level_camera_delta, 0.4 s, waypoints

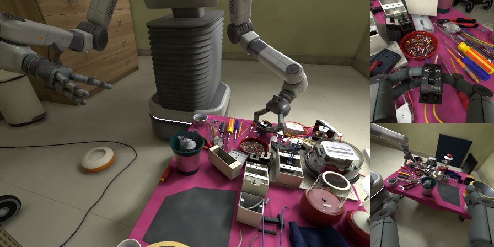R -257 201 489, 90 41 -11, -3 -21 -98, 126, tips 0 -75 146, 12 74 147, -12 74 147. L 301 457 641, -61 67 -42, -57 -1 82, 26, tips 0 21 129, 12 -22 131, -12 -22 130. Camera 750, -2 55 84, 100 4 0

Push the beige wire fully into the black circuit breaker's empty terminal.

R500500500500500500500 L499510500497500505485t500482488i500512496m500513495
